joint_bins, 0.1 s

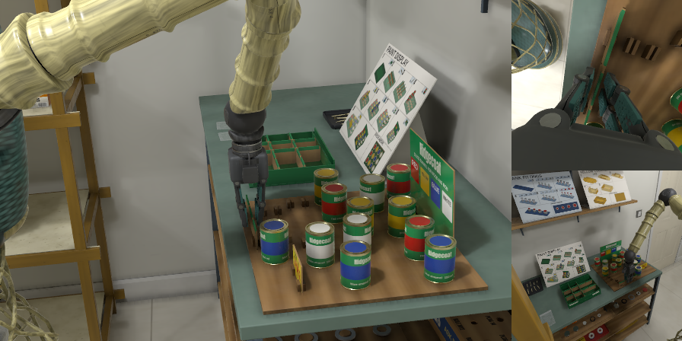R joints 123 39 26 123 -88 -43 10, 586 -251 897, 0 0 -100, 85 -52 0, 20. Torso joints 735. Base. Camera -255 -1405 1574, 55 74 -37, 79 -61 -5

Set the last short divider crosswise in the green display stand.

128 128 128 128 128 128 128 0 128 128 128 128
